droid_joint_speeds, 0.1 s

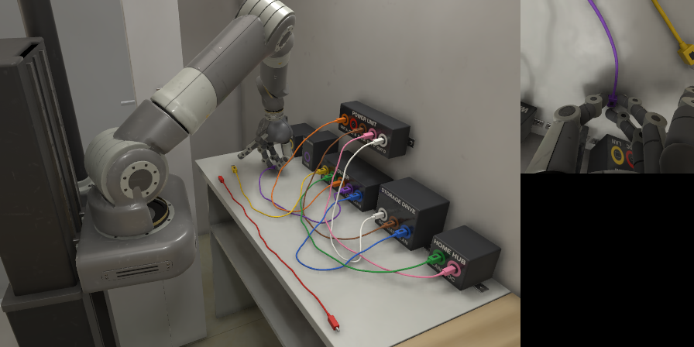R joints -22 53 39 90 -58 53 -66, 487 477 26, 8 8 -99, -64 77 1, 13, tips 0 -9 177, 30 125 157, 0 26 181, -30 8 176. Torso joints 704. Camera 123 -699 648, 22 85 -47, 97 -25 0

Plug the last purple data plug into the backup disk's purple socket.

[0.00, -0.01, 0.00, 0.00, 0.00, 0.01, -0.01, 1.00, 0.000, 0.012, -0.034, 0.000, 0.000, 0.000, 0.000, 0.000, 0.000, 0.000, 0.000, 0.000, 0.000]
